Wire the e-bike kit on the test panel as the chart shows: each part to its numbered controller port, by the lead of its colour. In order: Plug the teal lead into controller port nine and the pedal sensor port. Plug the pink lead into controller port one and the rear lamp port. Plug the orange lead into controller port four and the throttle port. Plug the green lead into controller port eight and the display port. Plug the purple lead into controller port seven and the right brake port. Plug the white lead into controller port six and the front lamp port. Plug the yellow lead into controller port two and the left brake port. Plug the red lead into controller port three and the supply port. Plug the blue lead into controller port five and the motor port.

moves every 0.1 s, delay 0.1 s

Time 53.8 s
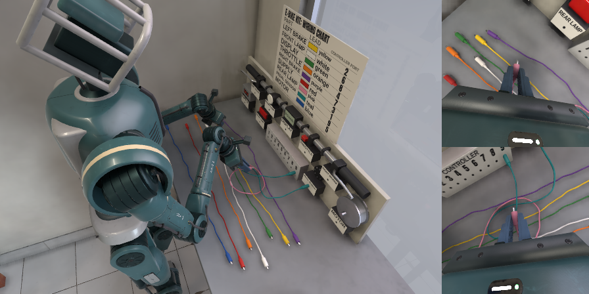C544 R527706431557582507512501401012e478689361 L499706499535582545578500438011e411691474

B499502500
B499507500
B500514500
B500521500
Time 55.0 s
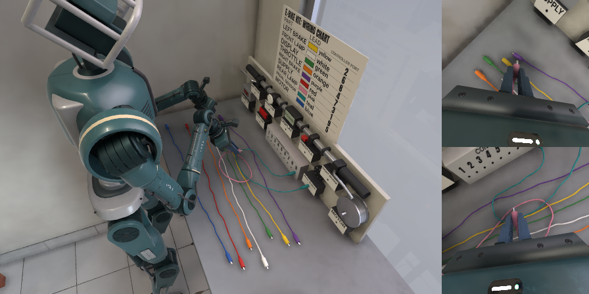C544 R517706455557582507512501401012e469689384 L489706524535582545578500438011e402691497

B500508500
hold
hold
B500500500
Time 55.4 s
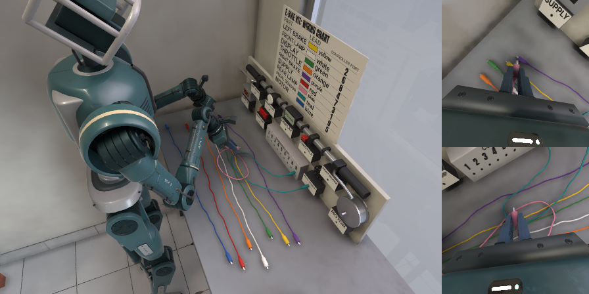C544 R516706458557582507512501401012e467689388 L488706526535582545578500438011e400691501

hold
hold
hold
hold
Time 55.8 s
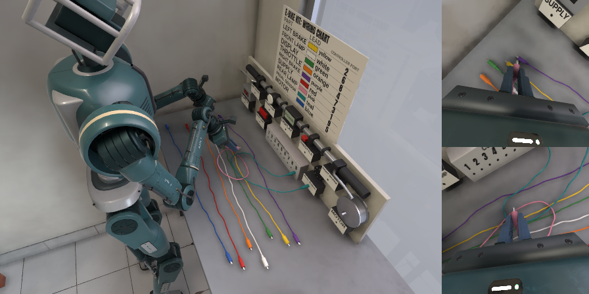C544 R516706458557582507512501401012e467689388 L488706526535582545578500438011e400691501

hold
hold
R509502505500498500500 L509500499500504500500
R518504511500496500500 L519501499500509500500
R527506517500493500500 L528502499500513500500
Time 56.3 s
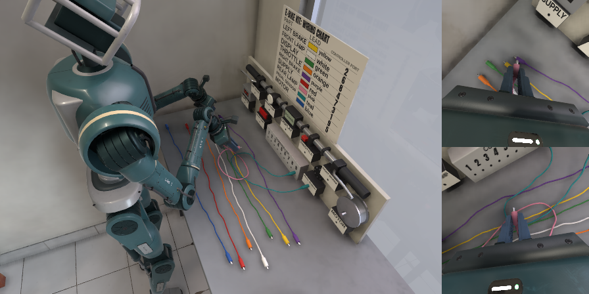C544 R518706459557582508513500401012e468689388 L490706526537582544576500435011e401691501

R532507521500492500500 L533503498500516500500
R537508523500491500500 L537502497500518500500
R538508524500490500500 L539502497500518500500
R536508523500490500500 L537502497499518500500
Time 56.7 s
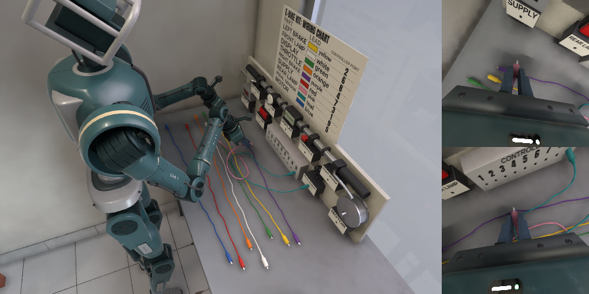C544 R532709468555582514525500403012e475685393 L505707525546582534559501419011e408689506

R533507521500491500500 L534502496499517499500
R527505517501493500500 L527501497500514499500
R520504512501495499500e513488507 L520501498500510500500
R511502506e509493503 L511500499
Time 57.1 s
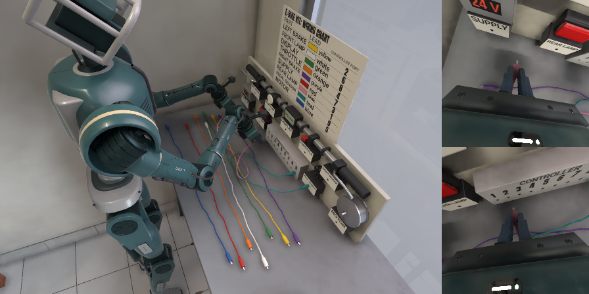C544 R545712476553582520535500406012e482678399 L518708524552582523540500408011e417686510

R504500502500499500500
hold
hold
L500500500
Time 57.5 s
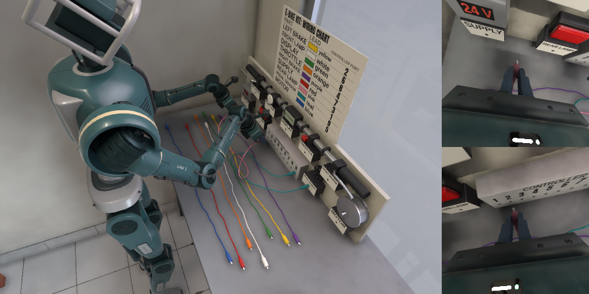C544 R546712477553582521537500407012e485676399 L520708524553582522538500407011e419685510

hold
hold
R500500501
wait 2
R500500500
hold
R499501503
R498503508
